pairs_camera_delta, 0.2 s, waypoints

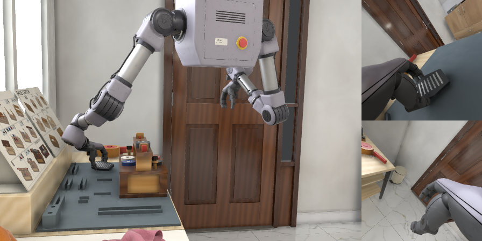R 244 -74 1899, -2 99 11, -43 -11 90, 61, tips 15 9 124, 24 85 125, 5 84 125, -11 40 66, -27 38 59. L -372 199 1688, 11 91 41, -41 41 -81, 48, tips 13 -18 124, 24 -81 125, 5 -80 125, -12 -41 57, -27 -39 53. Base. Camera 438, 2 -99 -12

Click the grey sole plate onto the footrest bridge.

R: position x=+0 y=+0 z=+0 rotation rx=+0.3 ry=-0.4 rz=-0.1 thumb thumb_x=+0 thumb_y=+0 thumb_z=+0 index index_x=+0 index_y=+0 index_z=+0 middle middle_x=+0 middle_y=+1 middle_z=+0 ring ring_x=+0 ring_y=+0 ring_z=+0 little little_x=+0 little_y=+0 little_z=-1 | L: position x=+1 y=-11 z=-2 rotation rx=+0.0 ry=+0.0 rz=+0.1 grip=-14 thumb thumb_x=+10 thumb_y=-58 thumb_z=-32 index index_x=-3 index_y=+35 index_z=-10 middle middle_x=+0 middle_y=+34 middle_z=-14 ring ring_x=+0 ring_y=+0 ring_z=+0 little little_x=+0 little_y=-1 little_z=-2 | base forward=+0 left=+0 turn_left=+0.0
